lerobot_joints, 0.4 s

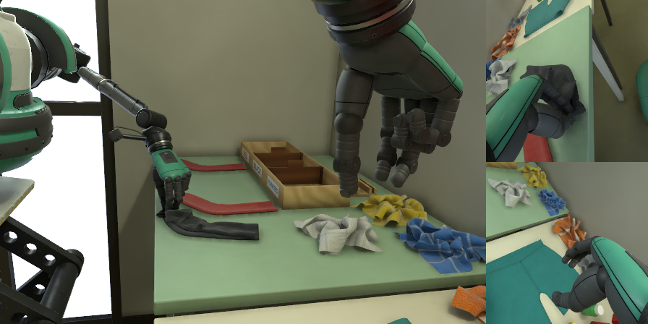R joints -4 103 23 101 112 -61 -12, 503 -380 278, -1 1 -100, 89 45 0, 49, tips 15 15 125, 23 79 126, 6 79 126, -10 40 66, -22 39 59. L joints 52 91 -73 133 89 -33 -30, 335 208 19, 0 -2 -100, -44 90 -2, 0, tips 16 -43 122, 17 -57 125, 4 -51 123, -10 -43 56, -22 -42 51. Torso joints 219. Base. Camera 312 -685 377, 22 94 -26, 98 -21 4
{"right_j1.pos": -3.6, "right_j2.pos": 103.2, "right_j3.pos": 22.8, "right_j4.pos": 101.0, "right_j5.pos": 112.4, "right_j6.pos": -61.0, "right_j7.pos": -12.0, "right_grip.pos": 51, "right_thumb_x.pos": 15.1, "right_thumb_y.pos": 14.8, "right_thumb_z.pos": 124.7, "right_index_x.pos": 23.3, "right_index_y.pos": 78.9, "right_index_z.pos": 125.5, "right_middle_x.pos": 6.2, "right_middle_y.pos": 79.3, "right_middle_z.pos": 125.5, "right_ring_x.pos": -10.1, "right_ring_y.pos": 40.4, "right_ring_z.pos": 65.8, "right_little_x.pos": -21.7, "right_little_y.pos": 38.9, "right_little_z.pos": 59.4, "left_j1.pos": 51.6, "left_j2.pos": 90.7, "left_j3.pos": -72.7, "left_j4.pos": 133.5, "left_j5.pos": 88.8, "left_j6.pos": -33.3, "left_j7.pos": -29.7, "left_grip.pos": 0, "left_thumb_x.pos": 15.7, "left_thumb_y.pos": -43.1, "left_thumb_z.pos": 122.2, "left_index_x.pos": 17.5, "left_index_y.pos": -57.1, "left_index_z.pos": 125.3, "left_middle_x.pos": 3.9, "left_middle_y.pos": -51.3, "left_middle_z.pos": 123.3, "left_ring_x.pos": -10.1, "left_ring_y.pos": -43.0, "left_ring_z.pos": 55.8, "left_little_x.pos": -21.9, "left_little_y.pos": -41.8, "left_little_z.pos": 50.5, "t1.pos": 219.1, "forward.pos": 0.0, "left.pos": 0.0, "turn_left.pos": 0.0}

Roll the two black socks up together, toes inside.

{"right_j1.pos": -3.6, "right_j2.pos": 103.2, "right_j3.pos": 22.8, "right_j4.pos": 101.0, "right_j5.pos": 112.4, "right_j6.pos": -61.0, "right_j7.pos": -12.0, "right_grip.pos": 51, "right_thumb_x.pos": 15.3, "right_thumb_y.pos": 14.5, "right_thumb_z.pos": 124.7, "right_index_x.pos": 23.3, "right_index_y.pos": 78.9, "right_index_z.pos": 125.5, "right_middle_x.pos": 6.2, "right_middle_y.pos": 78.9, "right_middle_z.pos": 125.5, "right_ring_x.pos": -10.2, "right_ring_y.pos": 40.5, "right_ring_z.pos": 65.5, "right_little_x.pos": -21.3, "right_little_y.pos": 38.3, "right_little_z.pos": 58.7, "left_j1.pos": 55.9, "left_j2.pos": 83.1, "left_j3.pos": -68.6, "left_j4.pos": 134.9, "left_j5.pos": 77.3, "left_j6.pos": -53.0, "left_j7.pos": -12.8, "left_grip.pos": 0, "left_thumb_x.pos": 20.3, "left_thumb_y.pos": -73.0, "left_thumb_z.pos": 105.2, "left_index_x.pos": 19.5, "left_index_y.pos": -37.4, "left_index_z.pos": 116.8, "left_middle_x.pos": 5.1, "left_middle_y.pos": -37.8, "left_middle_z.pos": 115.4, "left_ring_x.pos": -10.2, "left_ring_y.pos": -43.3, "left_ring_z.pos": 55.6, "left_little_x.pos": -21.1, "left_little_y.pos": -40.9, "left_little_z.pos": 51.1, "t1.pos": 219.1, "forward.pos": 0.2, "left.pos": 0.0, "turn_left.pos": 0.0}
